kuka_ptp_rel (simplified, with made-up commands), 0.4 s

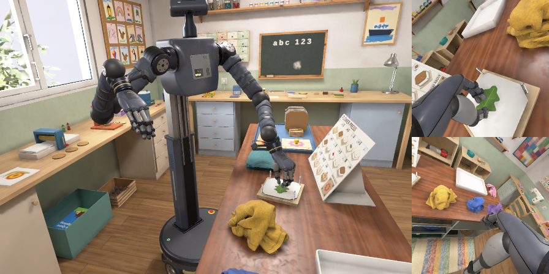R joints -22 48 55 125 67 -93 -1, 342 -505 370, 0 0 -100, 100 0 0, 96, tips 15 -12 123, 21 106 124, 4 106 125, -13 107 122, -28 104 102. L joints 39 12 -69 65 13 -49 52, 575 5 44, 0 0 -100, -98 22 0, 14, tips 15 -32 124, 24 -61 125, 6 -61 125, -10 -40 66, -22 -39 60. Torso joints 869. Base. Camera 1086 -903 629, -69 64 -34, 69 72 -5

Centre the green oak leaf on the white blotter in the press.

R: PTP_REL {A1 0.09, A2 0.17, A3 -0.30, A4 0.11, A5 -0.12, A6 0.04, A7 0.31}
L: PTP_REL {A1 -0.35, A2 -0.50, A3 -0.03, A4 -1.74, A5 -0.32, A6 1.45, A7 -0.02}
